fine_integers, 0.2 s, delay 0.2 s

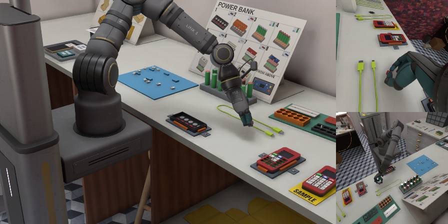R 426 -245 34, 44 -14 -89, -66 -72 -21, 0, tips 15 29 91, 15 46 92, 5 37 57. Base. Camera -506 -1001 640, 57 70 -44, 77 -63 0
42619,-24520,3425,-27854,11502,-7378,48,1498,2850,9069,1549,4626,9197,523,3690,5749,0,0,0

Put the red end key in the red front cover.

38516,-35413,3321,-25059,20002,-6852,0,1463,3099,8926,1583,4339,9053,517,3690,5737,19,21,0
